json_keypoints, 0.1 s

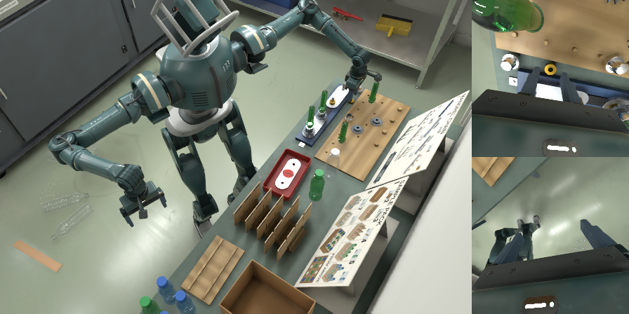R 356 -419 199, 0 0 -100, 0 -100 0, 110. L 263 604 41, -1 0 -100, 34 -94 0, 40. Base. Camera 1089 -482 1350, -52 29 -80, 56 83 -6
{"right": {"points": [356.0, -419.6, 318.6, 356.1, -354.5, 198.6, 356.0, -484.5, 198.5]}, "left": {"points": [264.2, 604.1, 161.4, 273.2, 576.0, 41.4, 252.8, 632.0, 41.5]}, "base": [0.0, 0.0, 0.000]}

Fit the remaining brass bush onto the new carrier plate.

{"right": {"points": [356.1, -419.5, 318.6, 356.1, -354.4, 198.6, 356.0, -484.4, 198.5]}, "left": {"points": [264.3, 604.1, 143.4, 273.6, 576.0, 23.3, 253.1, 632.0, 23.5]}}
